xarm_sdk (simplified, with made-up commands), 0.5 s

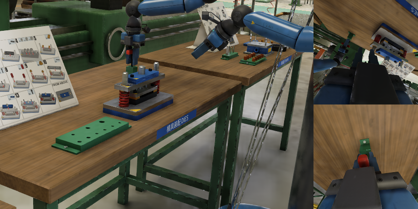R 622 -318 85, 0 0 -100, 86 -50 0, 22. L 377 -14 201, 58 -44 -69, 36 89 -27, 22. Base. Camera 573 1669 529, -3 -95 -30, -100 1 7
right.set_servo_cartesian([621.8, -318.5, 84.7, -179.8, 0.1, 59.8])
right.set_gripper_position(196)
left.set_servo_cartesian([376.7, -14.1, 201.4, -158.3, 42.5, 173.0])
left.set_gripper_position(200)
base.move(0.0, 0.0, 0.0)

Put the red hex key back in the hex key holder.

right.set_servo_cartesian([622.0, -318.5, 79.4, -179.7, 0.1, 59.8])
right.set_gripper_position(323)
left.set_servo_cartesian([376.4, -14.2, 201.5, -158.3, 42.5, 173.0])
base.move(-0.1, -0.1, 0.0)
